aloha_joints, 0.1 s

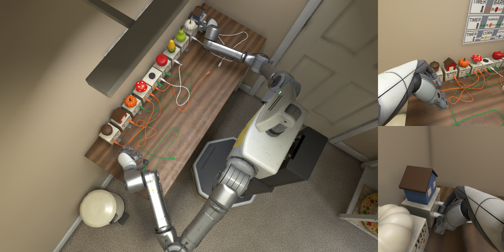R joints 19 40 -15 82 -2 -77 120, 675 -578 32, 52 -2 -85, -4 -100 0, 0, tips 18 39 122, 19 61 123, 7 49 67, -11 47 60. L joints 0 69 -1 132 69 -55 53, 520 336 202, 0 -54 -84, -100 0 0, 5, tips 17 -36 122, 18 -66 124, 7 -47 80, -11 -44 72. Torso joints 767. Base. Camera 220 455 1513, 11 -27 -96, -84 -54 6
[-0.007, 1.200, -0.020, 2.306, 1.200, -0.963, 0.918, 0.05, 0.017, -0.036, 0.122, 0.018, -0.066, 0.124, 0.007, -0.047, 0.080, -0.011, -0.044, 0.072, 0.327, 0.692, -0.263, 1.439, -0.036, -1.340, 2.090, 0.00, 0.018, 0.039, 0.122, 0.019, 0.061, 0.123, 0.007, 0.049, 0.067, -0.011, 0.047, 0.060, 0.767, 0.000, 0.000, 0.000]

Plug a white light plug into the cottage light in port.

[-0.005, 1.200, -0.021, 2.306, 1.200, -0.963, 0.919, 0.04, 0.018, -0.036, 0.122, 0.019, -0.066, 0.124, 0.007, -0.047, 0.080, -0.011, -0.044, 0.071, 0.328, 0.690, -0.264, 1.434, -0.036, -1.337, 2.090, 0.01, 0.018, 0.039, 0.122, 0.019, 0.062, 0.123, 0.007, 0.049, 0.068, -0.011, 0.047, 0.061, 0.767, 0.000, 0.000, 0.000]
